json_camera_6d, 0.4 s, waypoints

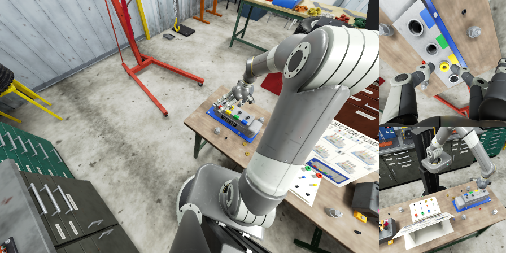R 294 -136 816, -2 49 87, -98 18 -13, 37, tips 0 -31 176, 30 124 157, 0 29 178, -30 124 157. Base. Camera 820, 0 -49 -87
{"arm": {"position": [0.294, -0.136, 0.816], "rotation": [0.217, 0.854, -0.472, -0.976, 0.179, -0.126], "gripper": 0.037, "thumb": [0.000, -0.031, 0.176], "index": [0.030, 0.124, 0.157], "middle": [0.000, 0.029, 0.178], "ring": [-0.030, 0.124, 0.157]}, "base": [0.000, 0.000, 0.000]}

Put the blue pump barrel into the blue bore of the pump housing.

{"arm": {"position": [0.399, -0.050, 0.755], "rotation": [-0.077, 0.870, -0.487, -0.997, -0.080, 0.014], "gripper": 0.038, "thumb": [0.000, -0.031, 0.176], "index": [0.030, 0.125, 0.157], "middle": [0.000, 0.030, 0.178], "ring": [-0.030, 0.124, 0.158]}, "base": [0.000, 0.000, 0.000]}
